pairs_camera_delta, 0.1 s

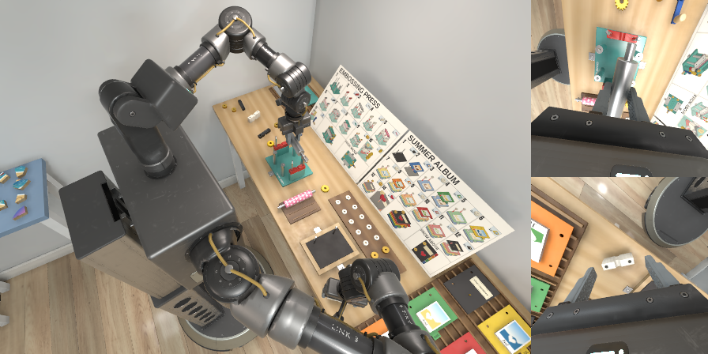R 231 379 874, 3 54 84, -96 -22 18, 86. L 107 -144 1085, 4 54 84, 92 -34 18, 29. Base. Camera 1027, -4 -54 -84

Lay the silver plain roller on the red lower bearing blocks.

R: position x=+0 y=+0 z=+0 | L: position x=-12 y=-4 z=+16 rotation rx=-0.5 ry=-2.0 rz=-2.5 grip=-29 | base forward=+0 left=+0 turn_left=+0.0
